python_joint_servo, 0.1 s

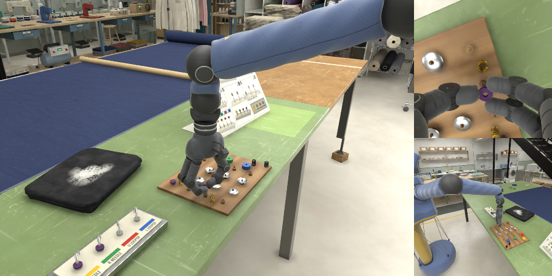R joints -35 112 18 96 -69 16 54, 638 -727 888, 0 0 -100, 57 82 0, 7, tips 0 -16 158, 15 13 160, -15 14 160. Torso joints 617. Base. Camera 358 16 1422, 31 -85 -43, -94 -35 0
arm.servo_j([-0.605, 1.955, 0.309, 1.673, -1.207, 0.274, 0.939])
arm.gripper.move(0.007)
arm.move_thumb(0.000, -0.016, 0.158)
arm.move_index(0.015, 0.013, 0.160)
arm.move_middle(-0.015, 0.014, 0.160)
torso.move(0.617)
base.move(0.000, 0.000, 0.000)

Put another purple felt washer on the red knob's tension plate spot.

arm.servo_j([-0.593, 2.021, 0.307, 1.692, -1.200, 0.322, 0.729])
arm.gripper.move(0.000)
arm.move_thumb(0.000, -0.014, 0.157)
arm.move_index(0.015, 0.012, 0.160)
arm.move_middle(-0.015, 0.012, 0.159)
base.move(0.000, 0.000, 0.001)
